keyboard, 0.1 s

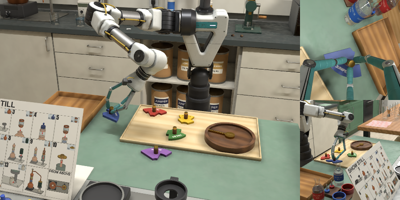R -158 654 1271, -62 78 8, -27 -31 91, 16, tips 0 -14 199, 13 7 199, -12 7 199. Camera 1516, 0 43 90, 100 -1 0

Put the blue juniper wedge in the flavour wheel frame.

> d14 r5 s3 q6 x15
